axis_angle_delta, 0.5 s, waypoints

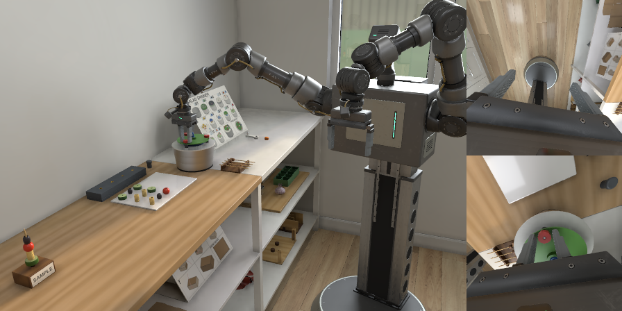R 359 -779 153, 0 1 -100, 13 -99 -1, 33. L 453 56 300, 0 0 -100, 0 -100 0, 110. Base. Camera 1612 593 743, -71 -62 -34, -64 76 -4

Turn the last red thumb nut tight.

right position: 0.0 0.0 -0.1; rotation: 0.69 -0.10 0.71 0.1; gripper: 0.0
left position: 0.0 0.0 0.0
base: 0.0 0.0 0.0
